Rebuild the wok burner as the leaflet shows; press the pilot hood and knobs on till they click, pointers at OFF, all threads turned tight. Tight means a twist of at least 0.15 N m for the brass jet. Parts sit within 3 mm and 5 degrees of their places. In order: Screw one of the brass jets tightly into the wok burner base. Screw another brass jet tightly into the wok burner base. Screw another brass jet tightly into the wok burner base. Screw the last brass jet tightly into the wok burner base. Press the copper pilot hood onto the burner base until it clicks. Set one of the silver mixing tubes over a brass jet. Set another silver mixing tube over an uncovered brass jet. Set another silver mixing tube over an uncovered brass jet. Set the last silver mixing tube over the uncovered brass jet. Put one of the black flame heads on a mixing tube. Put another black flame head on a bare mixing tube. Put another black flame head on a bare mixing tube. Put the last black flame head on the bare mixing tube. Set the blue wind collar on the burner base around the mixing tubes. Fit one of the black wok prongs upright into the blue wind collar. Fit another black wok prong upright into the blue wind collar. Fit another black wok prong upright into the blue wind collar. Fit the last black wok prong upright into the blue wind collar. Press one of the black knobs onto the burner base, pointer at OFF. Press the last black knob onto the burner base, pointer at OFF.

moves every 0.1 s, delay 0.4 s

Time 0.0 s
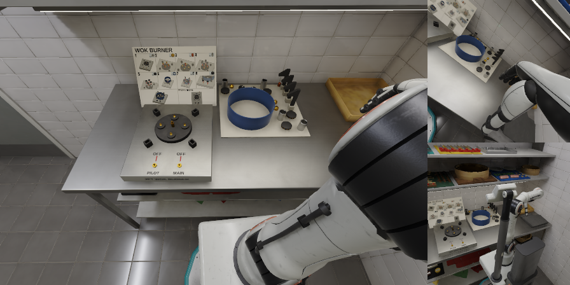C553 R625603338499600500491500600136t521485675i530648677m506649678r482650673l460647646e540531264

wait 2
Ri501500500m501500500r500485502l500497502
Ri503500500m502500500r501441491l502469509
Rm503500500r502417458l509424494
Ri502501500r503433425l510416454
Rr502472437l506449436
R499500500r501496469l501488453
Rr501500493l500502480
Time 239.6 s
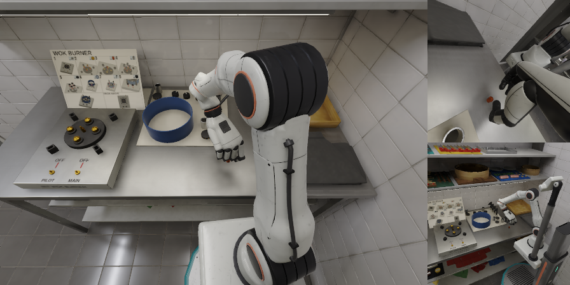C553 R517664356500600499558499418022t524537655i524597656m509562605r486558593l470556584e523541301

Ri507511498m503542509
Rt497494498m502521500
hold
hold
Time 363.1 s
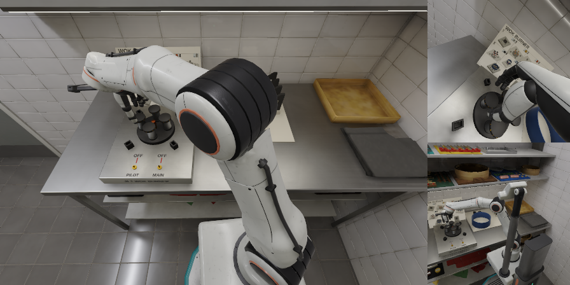C553 R422634389500600500490500600084t521514678i533621681m508617679r486554608l471553591e506542291

Rl500511495
Rl500507497
R501497499t500510501i500491501m500494500r500494500l500494503
R501495499t500516502i500485501m500489500r500488500
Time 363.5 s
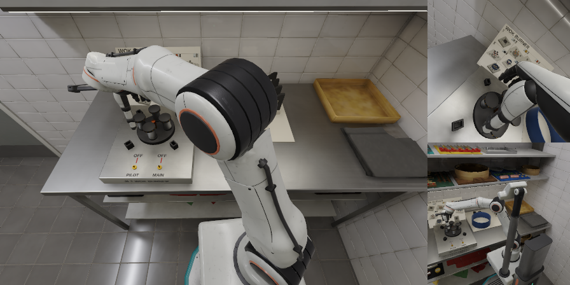C553 R422634389500600500490500600136t521485675i530646677m506648678r481641674l460635651e506542291

R502490499t500516501i500486500m500488500r500489500l501492504
R503486499t499513500i500489500m500488500r500489500l500494502
R506483500500501500500t499511500i500488500m500488500r500488500l500491503
R510482500501503500500t500513500i500487500m500488500r500488500
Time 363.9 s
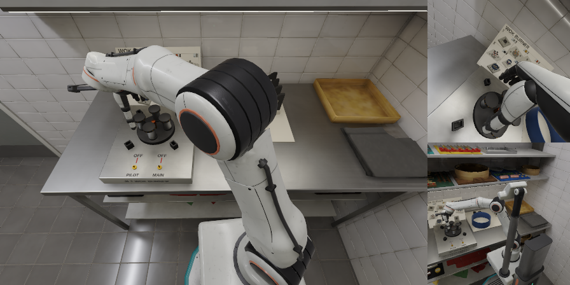C553 R422634389500600500490500600136t522487676i530645678m506647678r483648673l460644648e506542291

R517485499503505499500t500512500i500488500m500488500r500488500l500491501
R526492499504506499500t500510500i500488500m500488500r500488500l500488500
R532500499505508498500t500509500i500488500m500488500r500488500l500489500
R537506499505509498500t500509500i500488500m500488500r500488500l500488500
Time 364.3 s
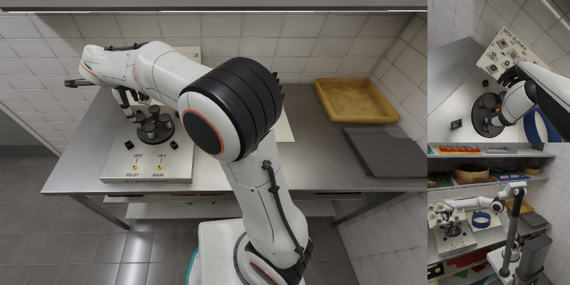C553 R423629389500600500491500600100t521507677i530627678m506630678r483631673l461630654e507541290

R537509499505509497500t500509500i500490500m500488500r500488500l500489500
R539509500506510497500t500509500i500495500m500490500r500495500l500495500
R538509500506510497500t500502500i500498500m500495500r500495500l500497500
R539509500505510496500t500503500i500499500m500497500r500496500
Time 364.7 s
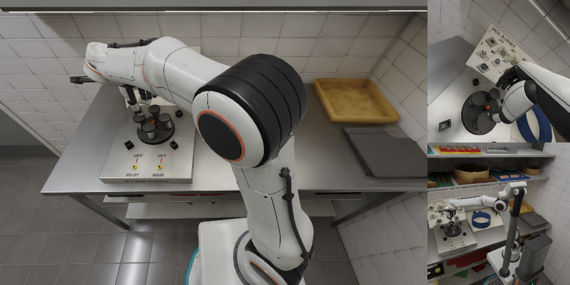C553 R433626389501600506500494600070t521521677i530610678m506614678r483615673l461615655e512538285

R538509500505510496500i500497500m500499500
R538510500505510496500i500499500l500499500
R538510500505510496500i500501500
R538510501505510495500
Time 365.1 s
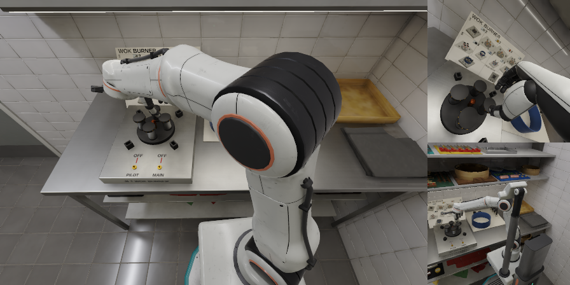C553 R450630390505599514514485598049t521531677i530601678m506601678r483604673l461606655e517535281

R538510501504509495500
R538510500504509495500
R538510500504510495500
R538510501505510495500
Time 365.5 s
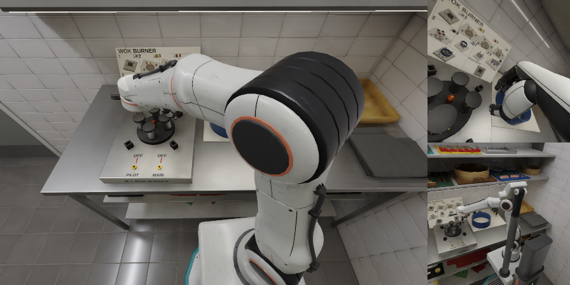C553 R466634391513597520528477593046t521532677i530599678m506600678r483601673l461604655e520534280

R537510501504510495500
R537510501504510495500
R536510501504509495500
R533509501503508495500
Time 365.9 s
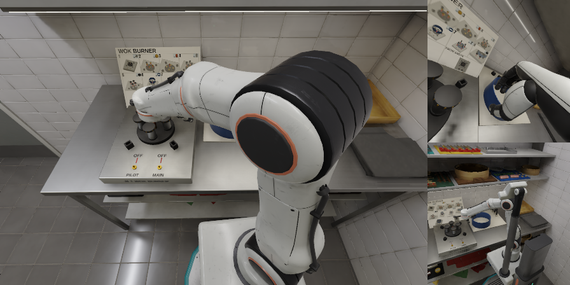C553 R483638391522595524538469587047t521533677i530600678m506600678r483601673l461604655e521534280

R526509501502507496500
R517511500502504497500
R509511499501502498500
R504508499
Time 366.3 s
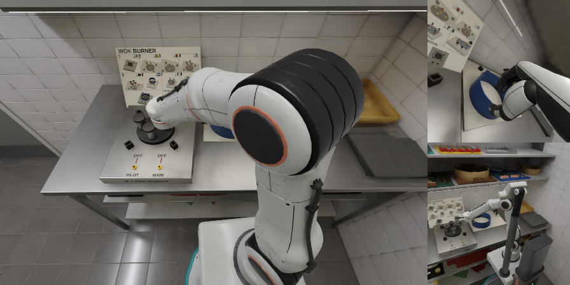C553 R499642392531591526548461579047t521533677i530600678m506600678r483601673l461604655e521535282

R502505500
hold
hold
hold
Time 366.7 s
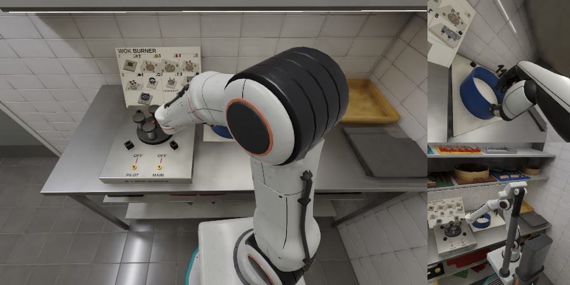C553 R507647392536589526551457575047t521533677i530600678m506600678r483601673l461604655e519536286

R501504499t500505500i500495500m500495500r500495500l500495500
R501510499
R501514499t500505500i500495500m500495500r500495500l500495500
R500515499t500505500i500495500m500495500r500495500l500495500
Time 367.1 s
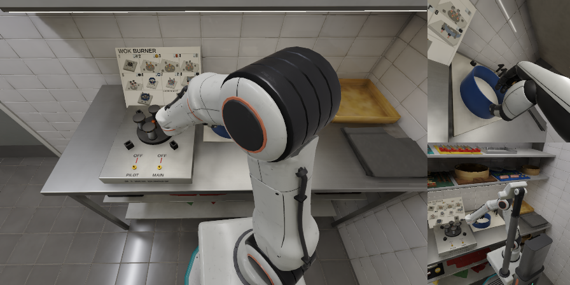C553 R507648392537589526551457574047t521533677i530600678m506600678r483601673l461604655e519537287

R500515499t500504500i500495500m500495500r500495500l500495500
R501515499t500505500i500495500m500495500r500495500l500495500
R501514499t500505500i500495500m500495500r500495500l500495500
R501512499t500505500i500495500m500495500r500495500l500495500
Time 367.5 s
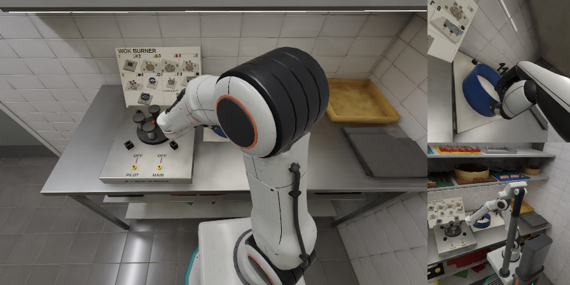C553 R507653392537589526551457574035t521538677i530595678m506595678r483595673l461598655e517538289

Rt500505500i500495500m500495500r500495500l500495500
R501501499t500505500i500495500m500495500r500499500l500495500
R501499499500501500500t500505500i500495500m500495500l500495500
Rt500505500i500495500m500495500l500495500
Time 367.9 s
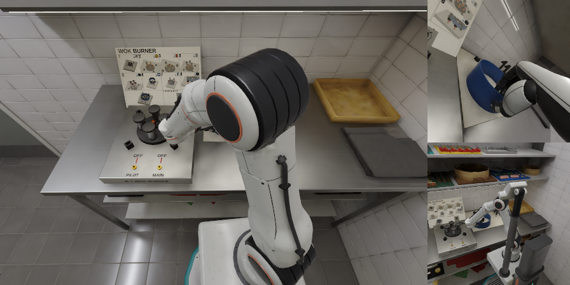C553 R507660392537589526551457574022t522544677i530588678m506588678r483588673l461591655e514540292

Rt500505500i500495500m500495500l500495500
Rt500505500i500494500m500495500l500495500
Rt500505500i500494500m500499500l501495500
Rt500507497i500496498m500498498r500498499l501495500
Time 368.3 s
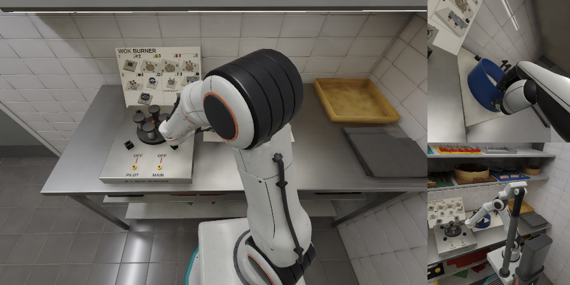C553 R507661392537589526552457574010t522551677i530582678m506581678r483587673l461584655e513540294

Rt501519493i499489495m500494497r500496499
Rt503531486i499483492m500491495r500495498
Rt504533485i499483492m501490495r500495498
Ri499483493r500495498
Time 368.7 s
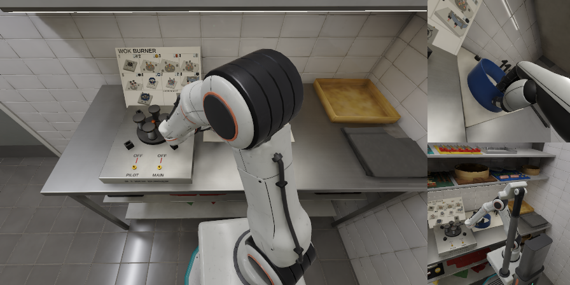C553 R507661392537589526552457574004t522554678i530579680m506579679r483587673l461578655e513540294

Rt504532486
hold
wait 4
R500498500
hold
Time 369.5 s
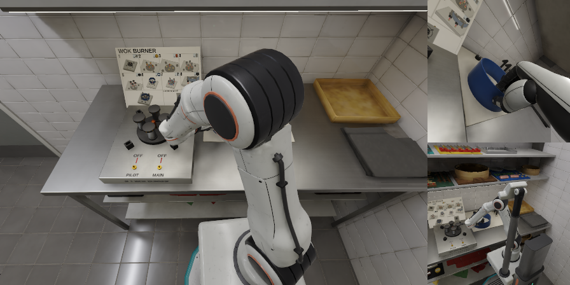C553 R507661392537589525552458575000t522557676i531577678m506578678r482586673l461575655e513540293

R501498499
hold
R501497499
R501493499
R501489499
R501484499
R501479499502500499500
R501480499
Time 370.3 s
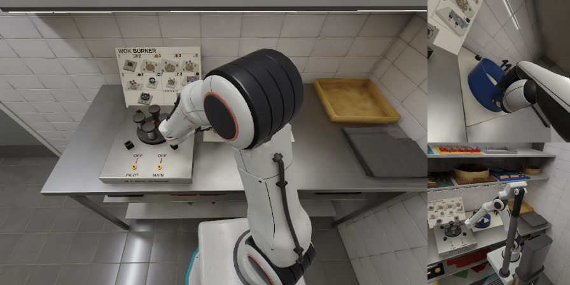C553 R507661392537589525552458575000t522557676i531577678m506578678r482586672l461575655e513540293

R500485499i498481492r501495498
R500491499
R501495499503500498500
R501497499
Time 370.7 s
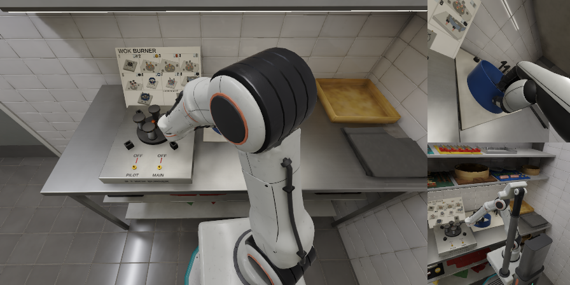C553 R507655392537590525552458575000t522556676i531578678m506578678r482586673l461575655e516538290

hold
R501498499502500498500
hold
R501493499
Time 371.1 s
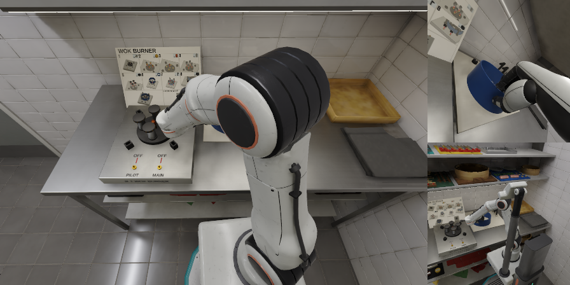C553 R507652392537589526552458574000t522556676i531578678m506578678r483586673l461575655e517537288

R500486499
R499474498
R496462497
R488452496
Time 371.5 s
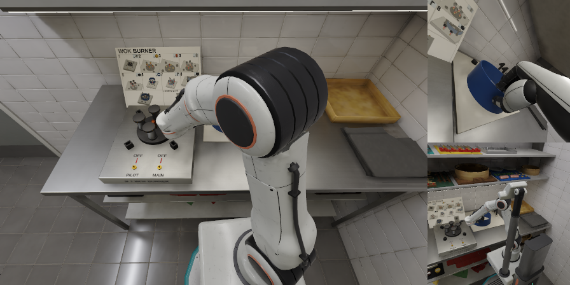C553 R507652392537589526551457574000t522556676i531578678m506578678r483586673l461575655e517538289

R477446493503500498500
R465450488
R454460485502500497500
R445473483502500497500
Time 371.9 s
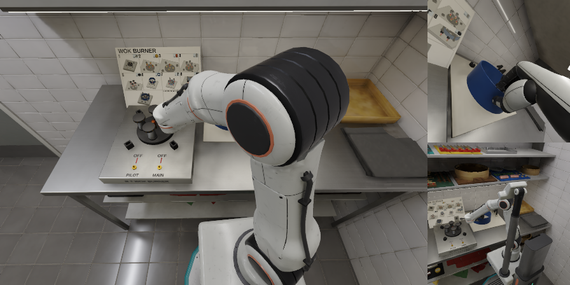C553 R506643392537589526551457574000t522556676i531578678m506578678r483586673l461575655e520535284

R439483482
R438490481503500498500
R438492481
R438492481502499498500
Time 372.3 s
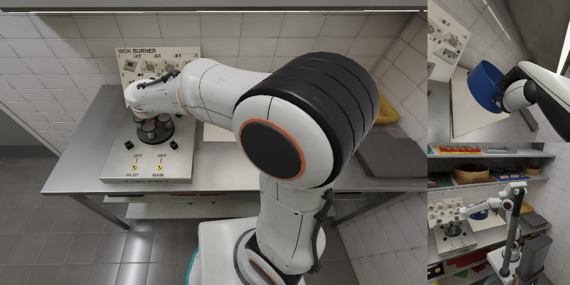C553 R492622388538588527551456574000t522556676i531578678m506578678r483586673l461575655e521534278

R438492481502499498500t503531487i497480492
R439493481503499498500
R438493481503500498500
R442494482
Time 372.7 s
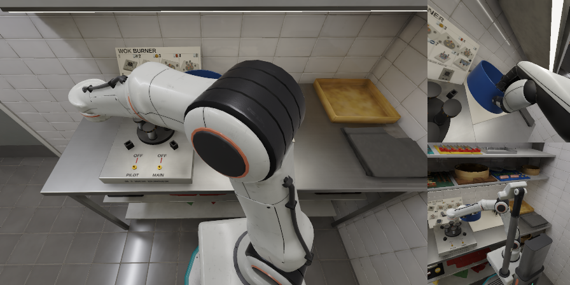C553 R465617380540587528551454573000t522556676i531578678m506578678r483586673l461575655e508538282

R446497483502499498500
R455509486503499498500
R467529490
R480543494
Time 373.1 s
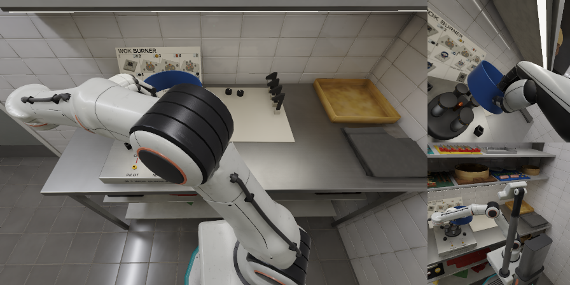C553 R438614372541586529550452572000t522556676i529578678m506578678r483586673l461575655e491548284

R492546497
R499537499502499499500
R502525499
R502513499
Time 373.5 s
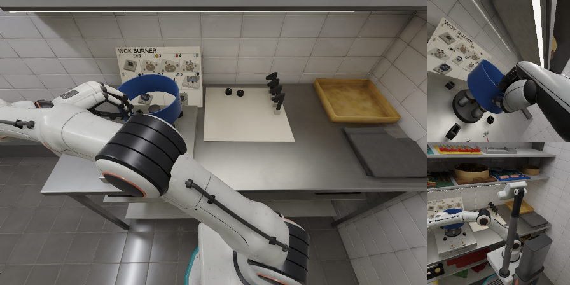C553 R419619366542586530549451572000t522556676i529578678m506578678r483586673l461575655e475561285

hold
R501498499
hold
hold
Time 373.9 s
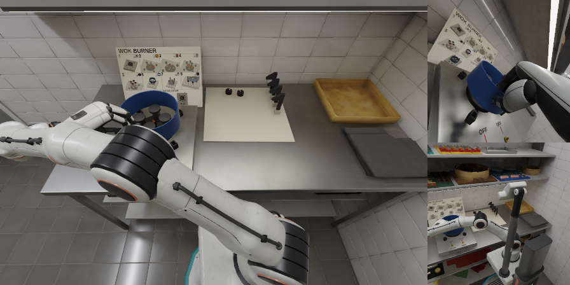C553 R417636366542586530549451572000t522556676i529578678m506578678r483586673l461575655e471567286

hold
hold
R502498499
hold
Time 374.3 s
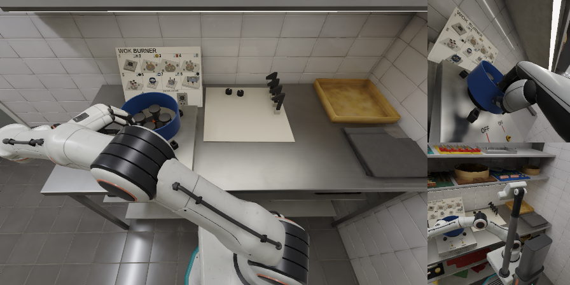C553 R416637366542586530549451572000t522556676i529578678m506578678r483586673l461575655e471567286

R502498499
hold
hold
R501501500502500497500
R501505501502500496500
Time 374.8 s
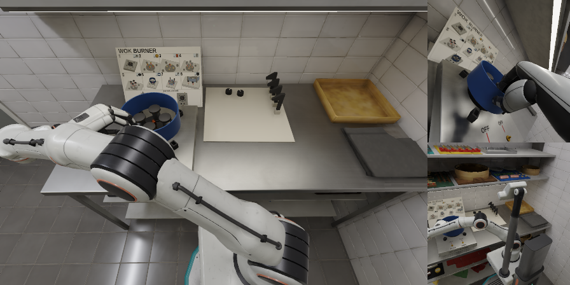C553 R417637366542586530549451572000t522556676i529578678m506578678r483586673l461575655e471567286

R501508501
R501508499
R502507499
R502507499
R501508499
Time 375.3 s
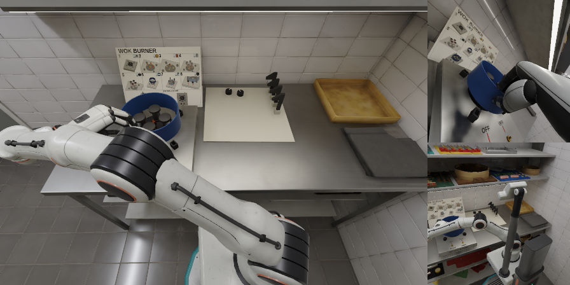C553 R417639366543585530548450572000t522556676i529578678m506578678r483586673l461575655e470568287

R501508499
R501507499
R501505499
R501502499
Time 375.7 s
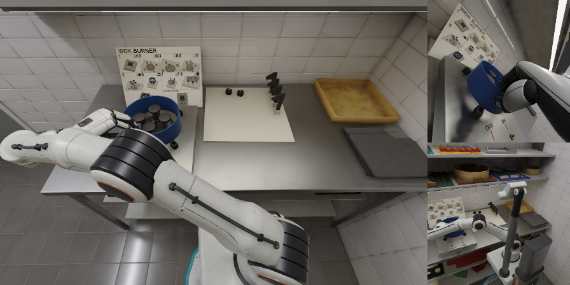C553 R417643366544585530548450572000t522556676i529578678m506578678r483586673l461575655e469570287

hold
hold
R502499499500500500500t503524491i500485494m500493497r500496499
Rt501508497i500495498m500498499r500499500
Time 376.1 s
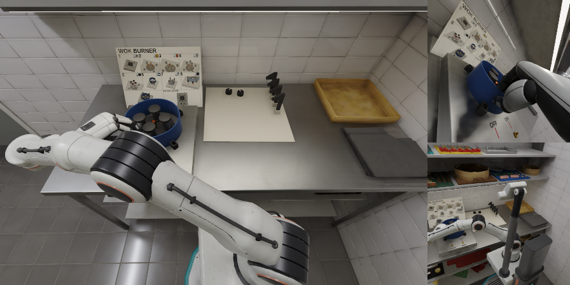C553 R417648366544585530548450572000t522556676i529578678m506578678r483586673l461575655e468571288

Rt500499500i499500500m500501500r500501500
Rt500499500i499501500m500501500r500502500l500502500
Rt500498500i500501500m500502500r500502500l500503500
Rt500498500i500502500m500502500r500502500l500503500
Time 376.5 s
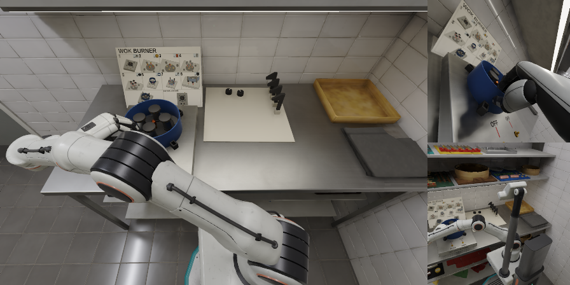C553 R417648366543585530548451572000t522556676i529578678m506578678r483586673l461575655e468571288

Rt500495500i500505500m500505500r500505500l500507500
Rt500488500i501511499m500510499r500510500l498514500
Ri501510500m500510500r500509500l500514500
Ri501506500r500504500l500510500
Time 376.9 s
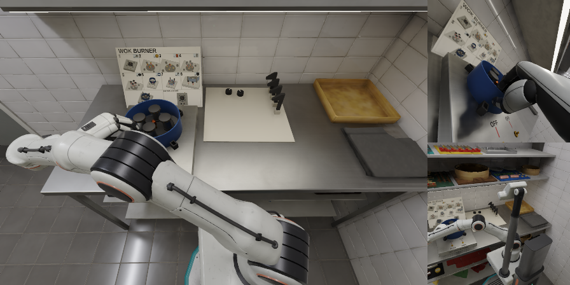C553 R417648366543585530548450572005t522554676i528580678m506580678r483588673l461577655e468571288

Rr500499500l501505500
Rr500497500
Rr500496500
Rr500496500
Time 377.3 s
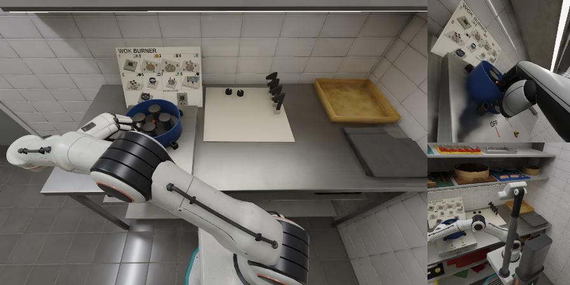C553 R417648366544585530548450572026t522543676i529590678m506589678r483598673l460591655e468571288

hold
hold
R501493499
R501486499
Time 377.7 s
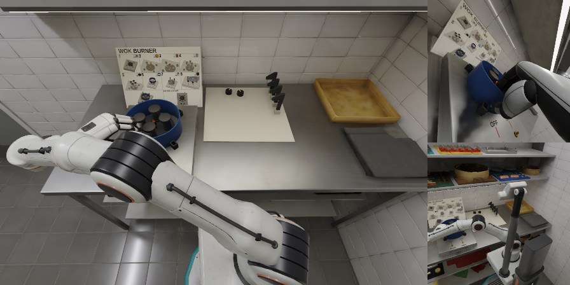C553 R417648366544585530548450572030t522541676i530592678m506592678r483595673l461595655e468572288

R501475499
R501466500
R501464500
R502471499
R502488499
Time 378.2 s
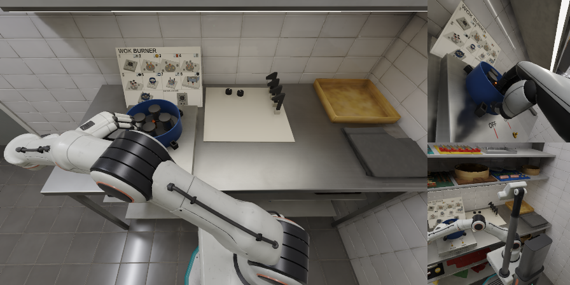C553 R417645366544585530548450572030t522541676i530592678m506592678r483593673l461596655e468570287

R501503500
R501507500
hold
R502499499
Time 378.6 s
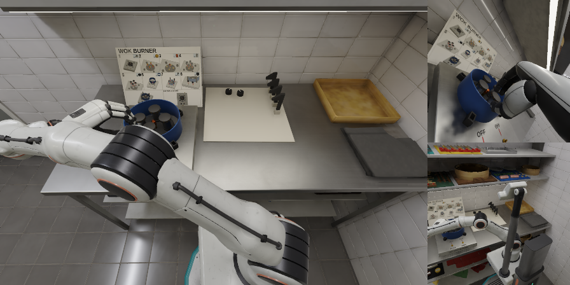C553 R417632366543585530548450572030t522541676i530592678m506592678r483593673l461596655e471566286

hold
hold
Rt500494502i500508502m500495496r500499499
Rt499477504i497527504m500479479r501484490l502493498
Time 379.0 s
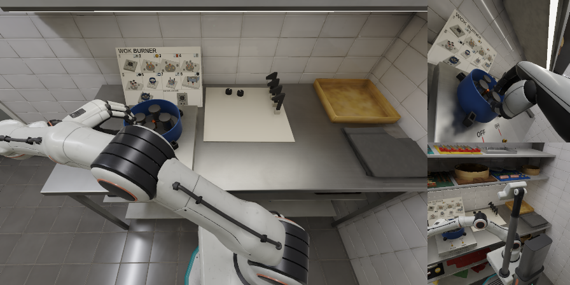C553 R417633366544585530548450572030t522541676i530592678m506592678r483593673l461596655e471567287

Rt500463503i494544501m502471455r503464462l507472483
Rt500454497i493543496m503479440r503468441l510459455
Rt500467495i495527494m502492459r502487444l506472442
Rm500499482r500501469l501492453
Rt500494498m500500493r500501484l499502478
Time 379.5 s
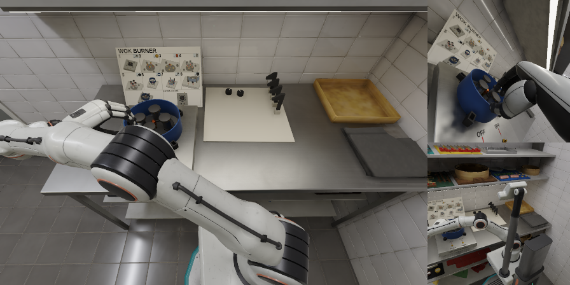C553 R417633366544585530548450572040t521532679i529604681m506582670r483587670l462594655e471567287

Rm500501494l500502494
Rr500500497l501500497
Rm500501499r500500498
hold
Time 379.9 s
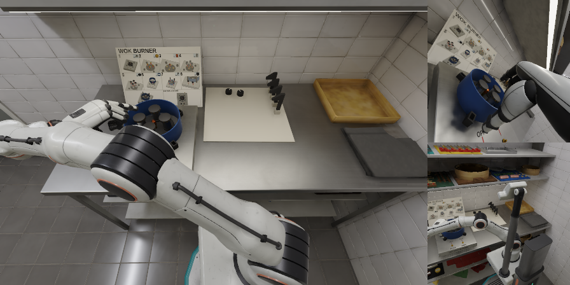C553 R417633366544585530548450572097t521486676i522648676m509560611r486557602l470554593e471567287

R501496499t500510502i500489502
R501489500t500516502i500484502
R502479500t500516501i500484501
R504466501500499500500t500511500i500488500
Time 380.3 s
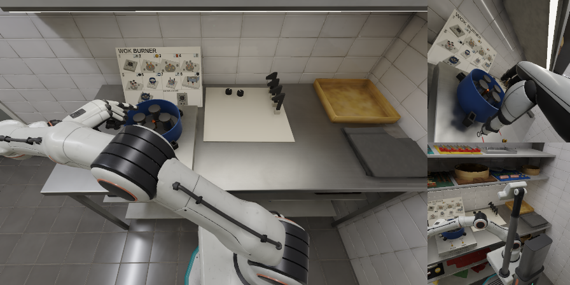C553 R417633366544585530548450572100t521484675i522649676m509562605r486557595l470555585e471567287

R509456502499497501500t500510500i500489500
R518450505498494501500t500512500i500488500
R527452508498491501500t500511500i500489500
R534464511498489501500t500510500i500496500
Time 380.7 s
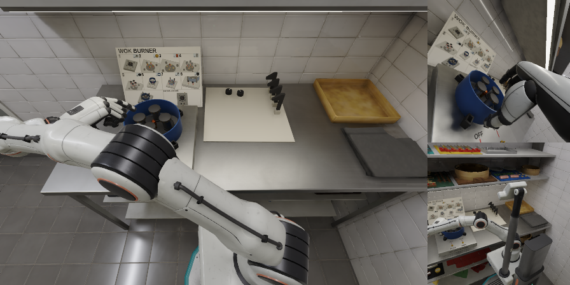C553 R417629367544585530548450572076t521500677i522632678m509562606r486557594l470555584e472565286

R538476513498487502500t500502500i500497500
R540487514497486502500t500502500
R542494514497485501500t500503500i500494500m500500499
R544501514497485501500t500500499i500499500m500500499
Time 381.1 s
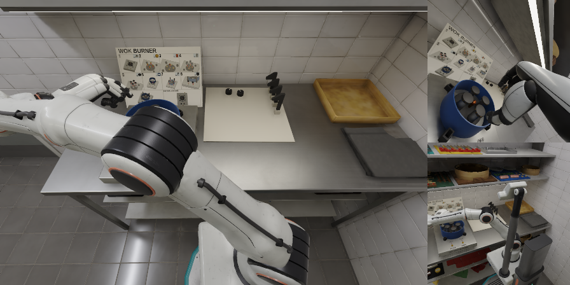C553 R423609369540586532542452577055t521513677i522617678m509562606r486557594l470555584e484553283

R546505515496484502500t500501500m501500500
R548509516496483502500m500500501
R548510517496483501500
R547510516496484501500
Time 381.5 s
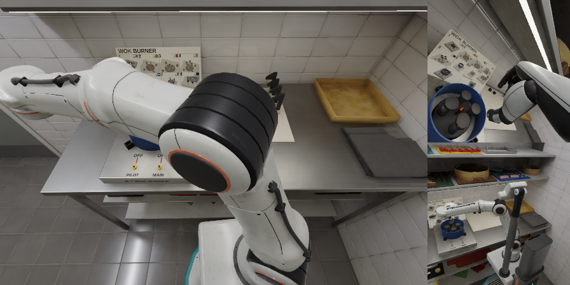C553 R439603376531588535525456586048t521518677i522613678m509562606r486557594l470555584e507538278

R546510516497484501500
R546510516497484500500
R545510516496484500500
R542509515497485500500
